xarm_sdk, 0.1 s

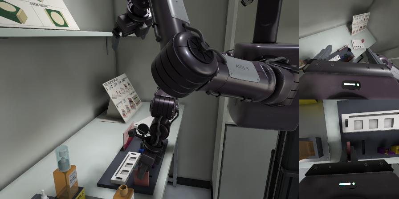R 451 155 61, 34 0 -94, 1 -100 0, 7. L 510 70 544, 43 -66 -62, -63 -71 31, 110. Base. Camera 265 804 559, 22 -93 -29, -97 -23 0
right.set_servo_cartesian([450.7, 154.6, 61.5, -180.0, -19.7, 0.5])
right.set_gripper_position(57)
left.set_servo_cartesian([509.8, 69.5, 543.8, 153.6, -46.3, -22.1])
left.set_gripper_position(850)
base.move(0.0, 0.0, 0.0)

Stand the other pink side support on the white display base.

right.set_servo_cartesian([452.7, 150.2, 76.3, -179.9, -19.7, 0.4])
right.set_gripper_position(2)
left.set_servo_cartesian([509.6, 69.4, 543.9, 153.7, -46.3, -22.1])
base.move(0.0, 0.1, 0.0)
